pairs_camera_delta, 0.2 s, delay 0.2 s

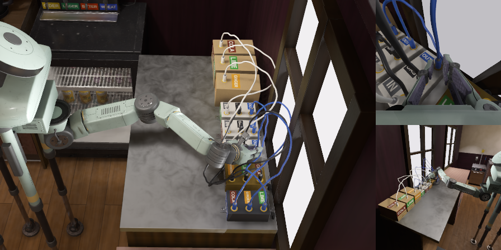R 254 95 1740, 63 -3 78, 66 56 -50, 21. Base. Camera 1433, 3 -67 -74

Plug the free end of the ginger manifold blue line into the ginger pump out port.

position x=+0 y=-2 z=-1 rotation rx=+0.5 ry=-0.4 rz=+0.3 grip=-21 | base forward=+0 left=+0 turn_left=+0.0
